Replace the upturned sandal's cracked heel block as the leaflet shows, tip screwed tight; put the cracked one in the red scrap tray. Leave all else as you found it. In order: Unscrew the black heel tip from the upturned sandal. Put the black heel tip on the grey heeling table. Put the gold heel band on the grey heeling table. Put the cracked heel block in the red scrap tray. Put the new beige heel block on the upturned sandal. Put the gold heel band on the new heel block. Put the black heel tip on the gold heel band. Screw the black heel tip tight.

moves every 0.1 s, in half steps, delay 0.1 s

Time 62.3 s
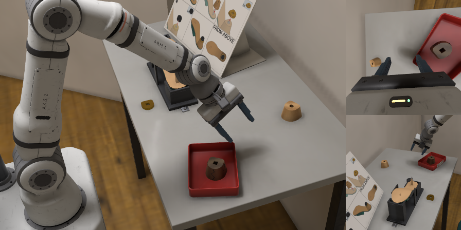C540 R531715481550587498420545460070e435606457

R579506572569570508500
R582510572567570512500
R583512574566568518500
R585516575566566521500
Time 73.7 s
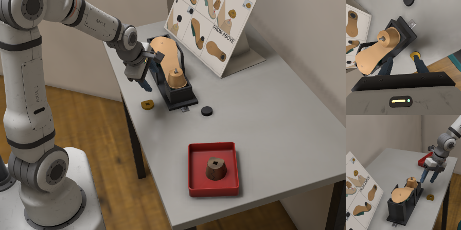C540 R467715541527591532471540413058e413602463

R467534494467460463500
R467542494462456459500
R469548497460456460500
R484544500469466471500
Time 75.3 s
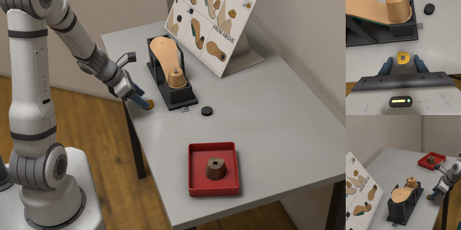C540 R461733541555582515527500404058e413608483

R510512502
R504506502
hold
R500502500
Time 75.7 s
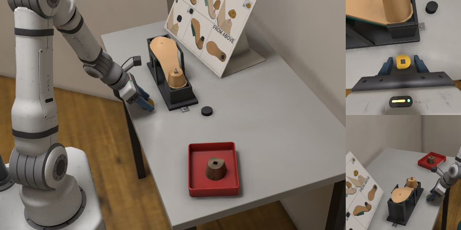C540 R463737541555582515526500404058e415609487

hold
R500500500
hold
hold
R500500500500500500460
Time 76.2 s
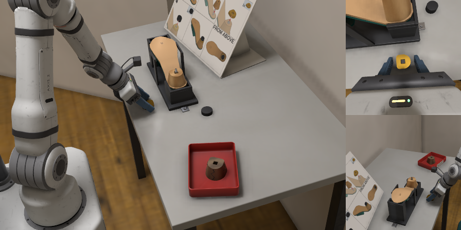C540 R463737541555582515527500404058e415610487

R500500500500500500460
R500500500500500500460
R500500500500500500460
R500500500500500500460
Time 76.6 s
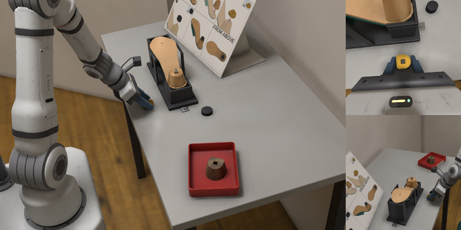C540 R463737541555582515527500404041e415610487

hold
R500496500
R500476500
R500452500
R506426501
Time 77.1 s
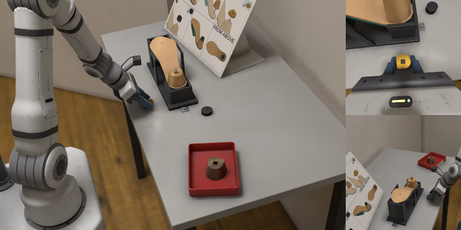C540 R463735541555582515527500404040e415609485

R514408504500498500500
R528402508
R543406511
R564422518500498500500
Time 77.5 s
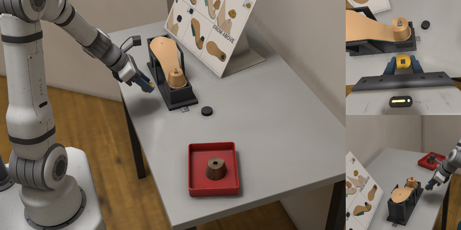C540 R466717542555582516527500404040e411603471

R577440522
R581466524
R573490520
R550508514
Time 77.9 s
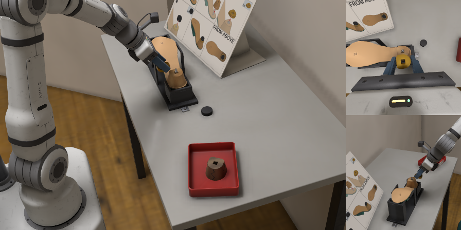C540 R481704546555582516528500404040e414603469

R526514507
R508510504
R501506502500498500500
R500504500
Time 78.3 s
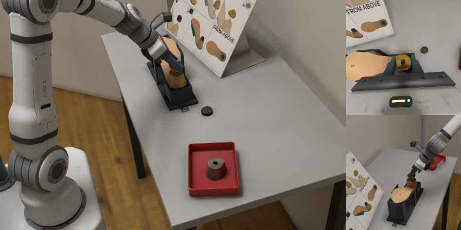C540 R489706548555582516528500404040e418605473

hold
hold
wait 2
R498502501500502500500
R498506501
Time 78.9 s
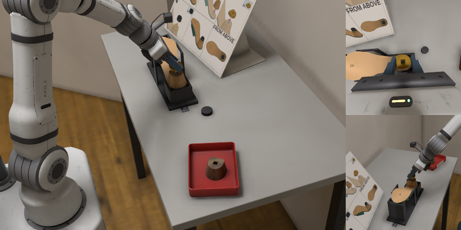C540 R489707548555582517529500404040e418605473

R498510501
R499510498
R499510498
R500510500
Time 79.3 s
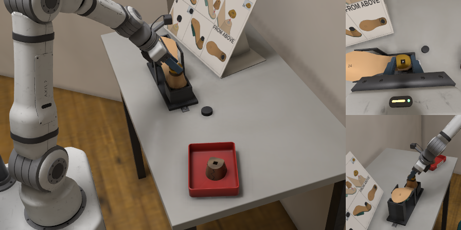C540 R488709548555582516528500404040e419605475

R500510500
R500510500
R500510500
R500508500
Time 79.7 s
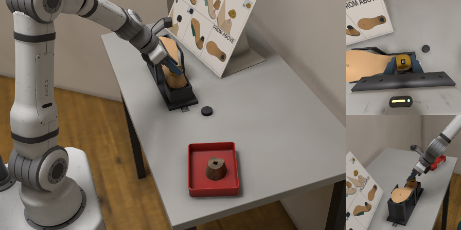C540 R488711548555582516528500404040e419606476

hold
hold
R500500500
hold
hold
